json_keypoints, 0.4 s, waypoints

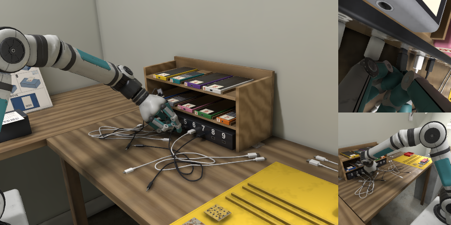R 674 119 19, 54 -42 -73, -38 -89 23, 3, tips 0 -2 137, -21 7 90, 5 12 148, 13 5 115, 9 -7 116. Base. Camera 159 -779 459, 45 82 -34, 86 -50 -7
{"arm": {"points": [609.8, 170.0, 106.3, 678.4, 129.5, 15.9, 669.7, 109.3, 21.2], "thumb": [0.0, -1.6, 137.0], "index": [-20.9, 7.3, 90.4], "middle": [5.2, 11.8, 147.5], "ring": [12.7, 4.8, 115.1], "little": [8.7, -6.6, 115.9]}, "base": [0.0, 0.0, 0.000]}

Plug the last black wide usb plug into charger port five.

{"arm": {"points": [605.8, 173.0, 103.5, 677.6, 129.4, 17.1, 669.7, 111.7, 21.8], "thumb": [0.0, -0.8, 139.2], "index": [-20.0, 6.7, 93.0], "middle": [5.9, 8.2, 146.5], "ring": [11.8, 0.3, 111.2], "little": [11.0, -3.7, 111.8]}, "base": [0.1, -0.2, 0.000]}
